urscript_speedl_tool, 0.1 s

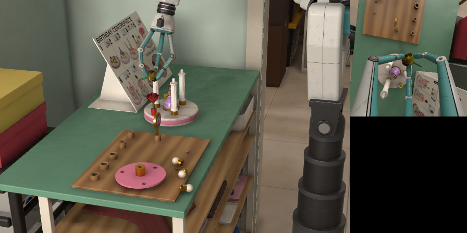R -87 637 1818, -22 93 -29, -80 -1 60, 28, tips 0 -20 198, 18 10 198, -17 10 198. Camera 813, -1 40 92, 100 2 0

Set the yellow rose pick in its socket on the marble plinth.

speedl(in_tool([-0.064, 0.054, -0.162, 0.50, 0.47, 0.87]), a=5)
rq_move(236)
set_thumb([0.000, 0.000, 0.000])
set_index([0.000, 0.000, 0.000])
set_middle([0.000, 0.000, 0.000])
